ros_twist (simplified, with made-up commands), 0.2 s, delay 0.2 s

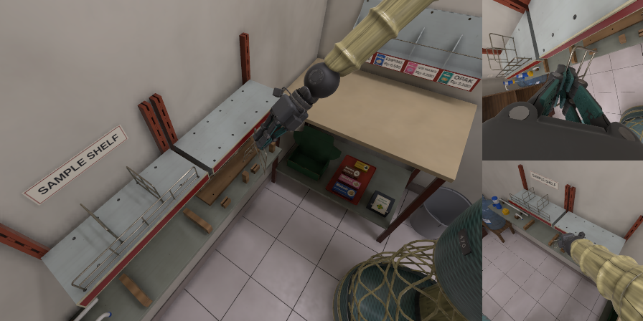R 738 -143 400, 59 36 -72, -62 -38 -69, 2. Base. Camera 617 352 951, 22 -58 -79, -96 -29 -6

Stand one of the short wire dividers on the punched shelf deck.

twist: {linear: {x: 0.062, y: -0.037, z: 0.123}, angular: {x: -0.03, y: 0.03, z: 0.56}}
gripper: {position: 0.000}
cmd_vel: {linear: {x: 0.000, y: 0.000}, angular: {z: 0.00}}
